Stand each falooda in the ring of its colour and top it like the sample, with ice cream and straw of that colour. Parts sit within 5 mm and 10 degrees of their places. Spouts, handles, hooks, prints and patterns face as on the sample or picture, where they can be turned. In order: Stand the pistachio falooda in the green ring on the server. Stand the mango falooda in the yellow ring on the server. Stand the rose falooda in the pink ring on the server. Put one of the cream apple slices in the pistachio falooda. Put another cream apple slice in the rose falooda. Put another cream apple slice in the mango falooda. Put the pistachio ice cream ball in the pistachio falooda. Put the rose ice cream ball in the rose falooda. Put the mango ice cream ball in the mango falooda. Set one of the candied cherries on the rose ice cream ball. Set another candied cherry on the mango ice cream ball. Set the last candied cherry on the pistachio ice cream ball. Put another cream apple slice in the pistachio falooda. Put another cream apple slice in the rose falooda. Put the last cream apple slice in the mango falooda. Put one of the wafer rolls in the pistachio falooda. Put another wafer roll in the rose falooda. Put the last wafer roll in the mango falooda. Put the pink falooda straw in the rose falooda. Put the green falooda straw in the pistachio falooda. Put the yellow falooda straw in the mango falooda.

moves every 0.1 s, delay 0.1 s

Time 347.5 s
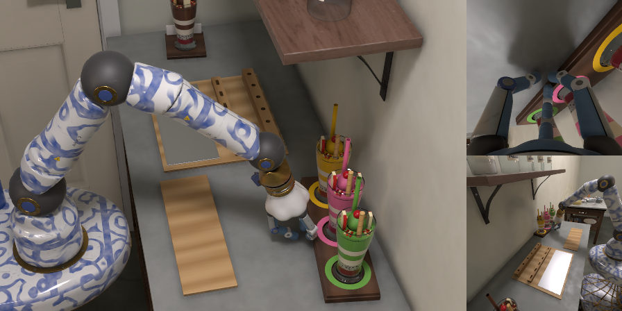C542 R535798519533594504593467517017t500486647i513508647m489515647e445696515

R485492496500499500500m499495500
R481489485500496500500m500493499
R481489471500491500500m500494499
R483490457500483500500
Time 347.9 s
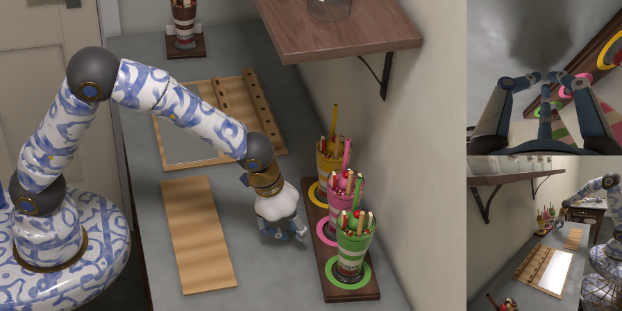C542 R529794514533594506592466521014t500486647i513508647m487510647e439693514

R487491448499475500500
R498495444499472500500
R511500445499471500500
R524507448499471500500
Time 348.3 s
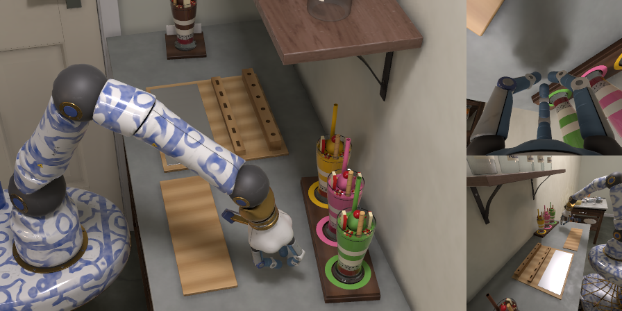C542 R525791492529594516578467553014t500486647i513508647m487508647e436693502

R532511453499473499500
R531512464500481499500
R525510476500490499500
R518508490499496499500
